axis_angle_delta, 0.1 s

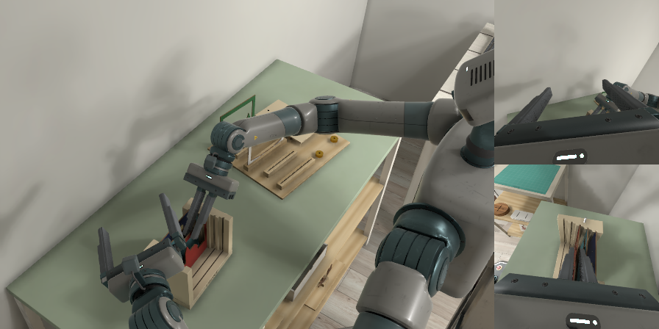R 588 247 155, -4 67 -74, 100 7 1, 13. L 570 437 408, 77 -63 -11, -54 -74 41, 128. Base. Camera 32 896 1223, 38 -61 -70, -83 -55 4

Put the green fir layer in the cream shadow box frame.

right position: 0.0 0.0 0.5; rotation: -0.63 -0.40 -0.67 0.1
base: 0.0 0.0 0.0
